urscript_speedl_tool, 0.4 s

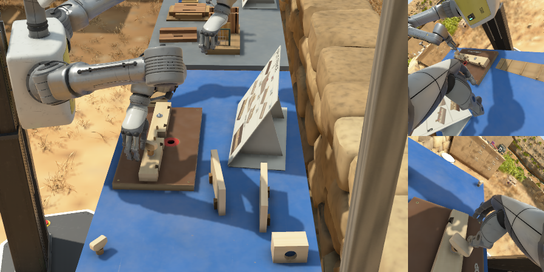R -219 1043 1536, 0 100 0, -34 0 -94, 49, tips 14 21 134, 26 86 135, 7 86 135, -11 44 71. L 11 949 2091, 0 100 0, 55 0 84, 19, tips 16 -25 122, 17 -76 124, 7 -47 80, -11 -44 71. Camera 1923, -1 54 84, 100 1 0

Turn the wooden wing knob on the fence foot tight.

speedl(in_tool([0.031, -0.079, 0.001, -0.01, 0.00, -0.04]), a=5) # right
rq_move(118) # right
set_thumb([-0.001, -0.010, -0.001]) # right
set_index([0.000, 0.000, 0.000]) # right
set_middle([0.000, 0.000, 0.000]) # right
set_ring([0.000, 0.000, 0.000]) # right
speedl(in_tool([0.002, 0.002, 0.001, 0.00, 0.00, 0.00]), a=5) # left
rq_move(207) # left
set_thumb([0.000, 0.000, 0.000]) # left
set_index([0.000, 0.000, 0.000]) # left
set_middle([0.000, 0.000, 0.000]) # left
set_ring([0.000, 0.000, 0.000]) # left
